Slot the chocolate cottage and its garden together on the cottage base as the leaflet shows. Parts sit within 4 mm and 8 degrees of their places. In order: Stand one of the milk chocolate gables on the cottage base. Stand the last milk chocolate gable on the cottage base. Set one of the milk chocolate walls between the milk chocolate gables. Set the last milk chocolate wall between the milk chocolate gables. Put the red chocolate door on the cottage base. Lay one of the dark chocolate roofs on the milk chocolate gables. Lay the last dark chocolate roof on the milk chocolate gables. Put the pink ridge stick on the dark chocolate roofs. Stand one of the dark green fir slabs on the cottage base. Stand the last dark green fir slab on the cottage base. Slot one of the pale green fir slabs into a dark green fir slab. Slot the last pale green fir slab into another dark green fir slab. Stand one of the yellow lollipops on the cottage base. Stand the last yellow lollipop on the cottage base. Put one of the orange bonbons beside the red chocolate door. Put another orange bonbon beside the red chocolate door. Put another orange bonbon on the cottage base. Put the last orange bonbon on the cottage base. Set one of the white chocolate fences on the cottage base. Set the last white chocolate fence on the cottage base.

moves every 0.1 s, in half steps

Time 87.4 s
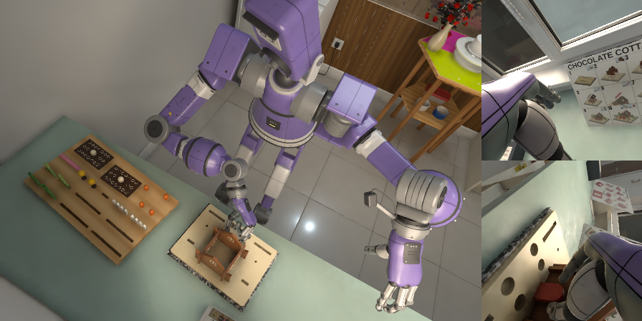C555 R532749346461574445582501443019t515524624i515571625m506545569r490541561e467719424 L598667296500600500497500600096t515512623i521394624m504394625r487393622e647668346

R503478503t500499500m500500502r500499505
R501490502m500500502
Rm500500502
Rm500500502
Rm500500502
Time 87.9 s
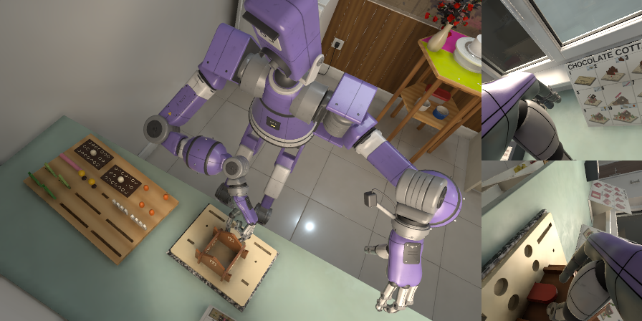C555 R532747346461574445582501443019t515523624i515571625m506544572r490540566e466718423 L598667296500600500497500600096t515512623i521394624m504394625r487393622e647668346

R500492500i500498500m500499503
R500478500t501504500i501496500m500499502
R494456502t500501500i500499500
R487434505502498499500t500501500i500498500
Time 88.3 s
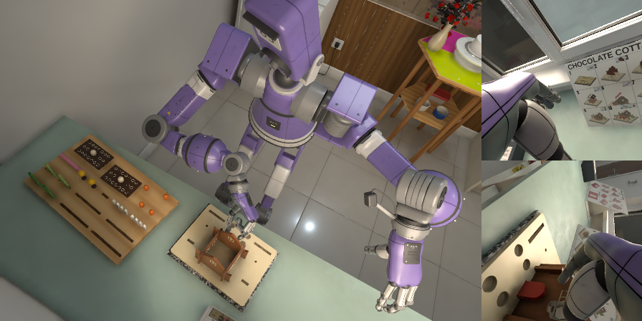C555 R531740347461574445583501444016t515525624i515569625m506543574r490540566e466716422 L598667296500600500497500600096t515512623i521394624m504394625r487393622e647668346

R469422513507494495500t500505499i500494499m500500499r500500499
R445426525514490492500t500499500i500499500m500500501r500500501
R424442536520484490500t500504499i500496499m500500499r500500499e419418551
R408468544523482486500t500499501i500502501m500500501r500500501e416416584
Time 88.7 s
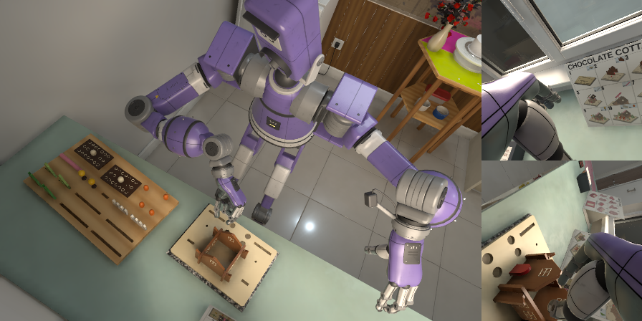C555 R521727352469580449587502450013t515527623i515566625m507543574r490540566e453703426 L598667296500600500497500600096t515512623i521394624m504394625r487393622e647668346

R402492547523482486500t500502500i500498500r500499500
R402508547523480488500t500506499i501493498m500500498r500500498
R398514546525480488500t500499500i500501500m500501500r500500501
R401516543526482489500t500497501r500500501
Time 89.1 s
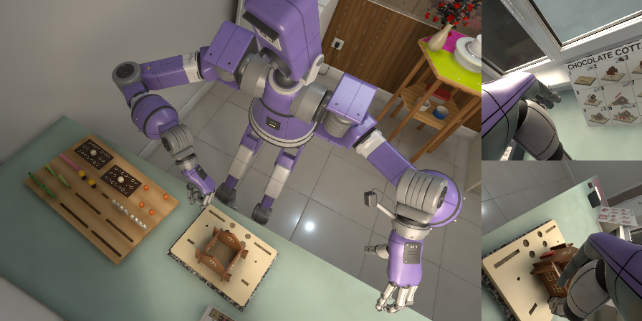C555 R498728364485591462594501465010t515529623i516564625m507544573r490540566e441689447 L598667296500600500497500600096t515512623i521394624m504394625r487393622e647668346

R397516544526482489500
R400518546527480491500
R400518546527480493500
R403518544527480493500
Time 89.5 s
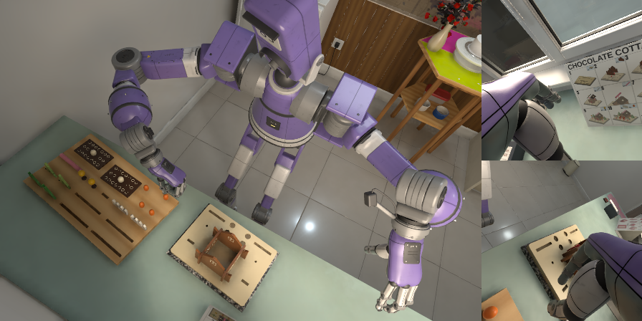C555 R477731374495597478598501480014t515527624i515567625m507544574r490540566e440683457 L598667296500600500497500600096t515512623i521394624m504394625r487393622e647668346

R400520546527480493500
R402520545528482495500
R402520545530482499500e498494479
R403520544528480499500
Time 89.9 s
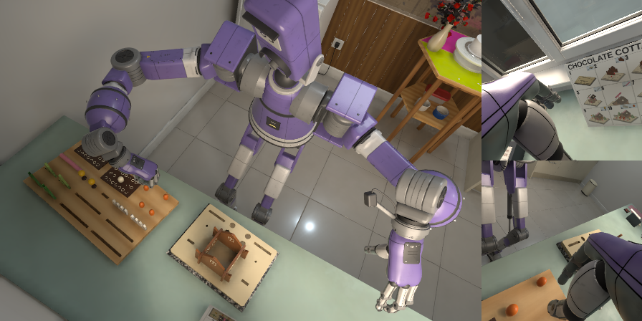C555 R456735384500600497600500494014t515526624i515567625m507544574r490540566e439683456 L598667296500600500497500600096t515512623i521394624m504394625r487393622e647668346

R402524545528480499500
R404532546529480501500
R417540541525482503500
R431550533521486504500
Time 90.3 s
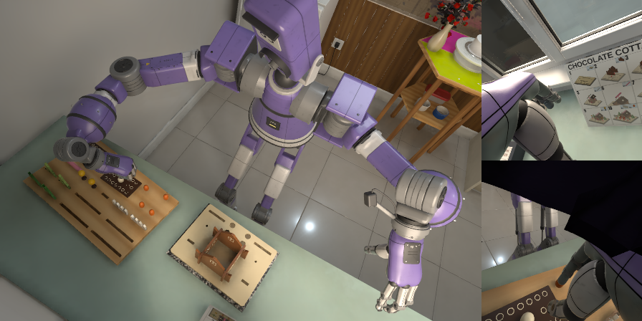C555 R437742393500599515600499508014t515526624i515567625m507544574r490540566e440685447 L598667296500600500497500600096t515512623i521394624m504394625r487393622e647668346

R452550524515490505500
R475542512510494503500
R492528506
hold
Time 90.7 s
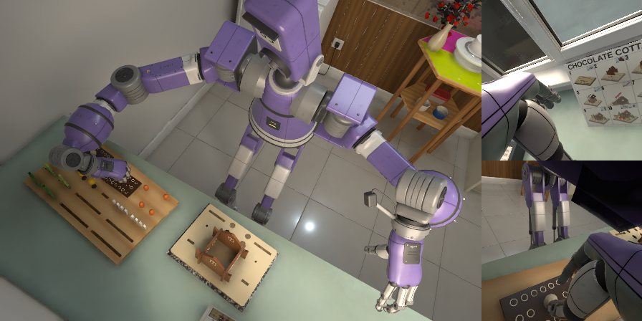C555 R432750396498598520599499511014t515526624i515567625m507544574r490540566e442688441 L598667296500600500497500600096t515512623i521394624m504394625r487393622e647668346

R498504501
hold
hold
R500508500
R500516500501500502500
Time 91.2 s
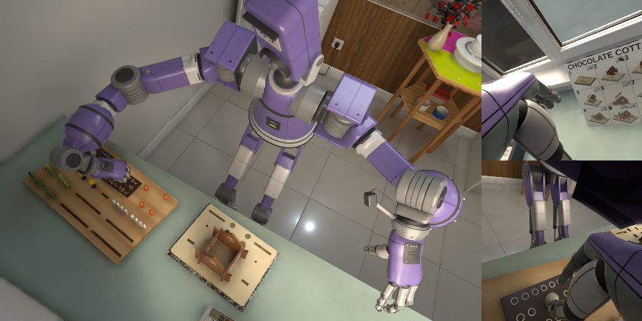C555 R432750396498598520599500511014t515526624i515567625m507544574r490540566e442688441 L598667296500600500497500600096t515512623i521394624m504394625r487393622e647668346

R501524502
R501526502
R500522500
R502516499
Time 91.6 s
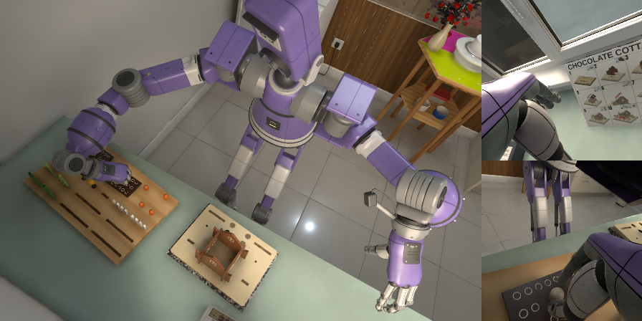C555 R432755396497598521599500511014t515526624i515567625m507544574r490540566e443690440 L598667296500600500497500600096t515512623i521394624m504394625r487393622e647668346

R502510499
hold
hold
Rt500504500i500498500
Rt500506500i500496500
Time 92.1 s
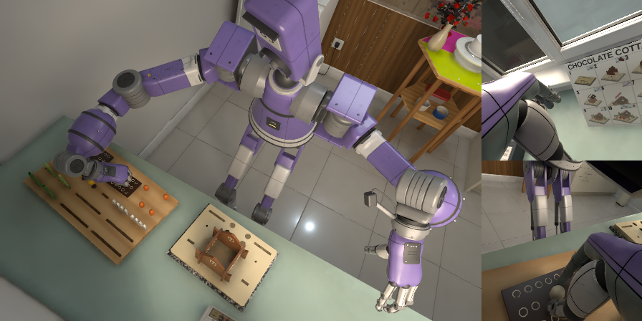C555 R432757396497598521599500511012t515528625i515566625m507544574r490540566e443691440 L598667296500600500497500600096t515512623i521394624m504394625r487393622e647668346

Ri500496500
Rt500505500i500495500
Rt499505500i500495500
Rt500501500i500499500
Rt500506498i501495498m500499499r500500499
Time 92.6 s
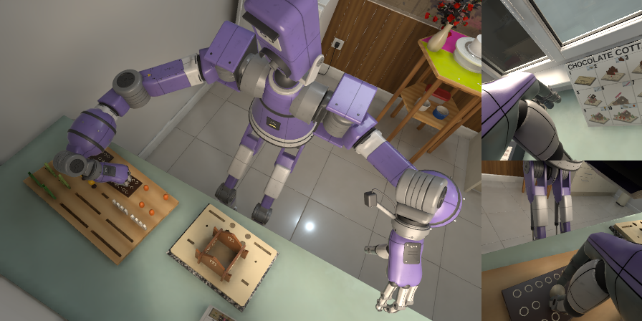C555 R432757396497598521599500511006t515533625i515563626m507544574r490540566e443691440 L598667296500600500497500600096t515512623i521394624m504394625r487393622e647668346

Rt501510496i502490496m500500497r500500497
R500500500t501513496i502488496
R500494500t501512496m500500497r500500497
R500488500t501512496m500500497r500500497e496488502
R500484500m500500497r500500497
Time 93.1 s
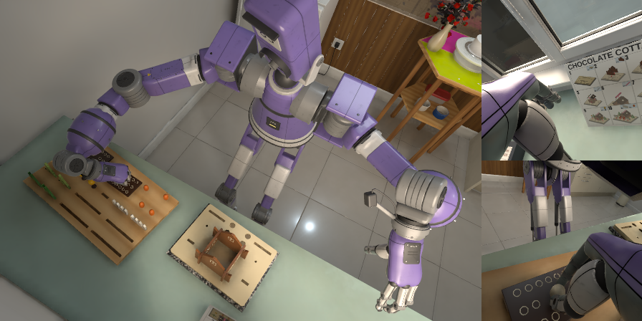C555 R432756396497598521599500511004t516534624i516562625m507544570r490540562e443690440 L598667296500600500497500600096t515512623i521394624m504394625r487393622e647668346

R500486500i502488496m500500497r500500497
R500492500
Rm500500497r500501497
hold
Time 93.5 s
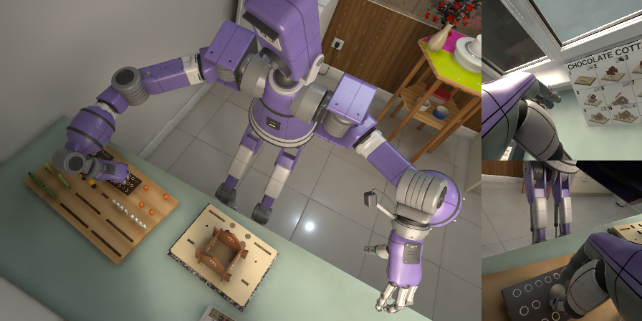C555 R432754396497598521599500512004t516534624i516562625m507544566r490540558e442689441 L598667296500600500497500600096t515512623i521394624m504394625r487393622e647668346

Rm500500497
R500498500r500501499
R503486497
R508472494498504501500
